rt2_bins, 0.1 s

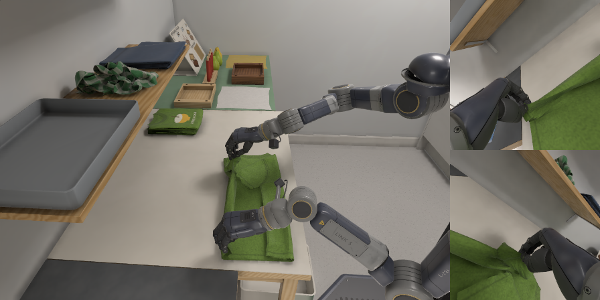R 602 -251 887, 35 -5 -94, 93 -14 35, 0, tips 15 50 120, 23 55 126, 5 56 126, -12 48 121, -27 50 109. L 599 80 851, 34 2 -94, -94 -5 -34, 0, tips 11 -49 121, 22 -55 125, 5 -60 126, -12 -51 122, -27 -54 109. Base. Camera 545 588 1505, 9 -81 -57, -100 -9 -2

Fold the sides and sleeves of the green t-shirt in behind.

0 133 128 129 129 131 134 255 128 128 128 128 128 128 128 128 128 128 128 128 128 128 128 130 128 128 128 131 128 255 128 128 128 128 128 128 128 128 128 128 128 128 128 128 128 128 128 128
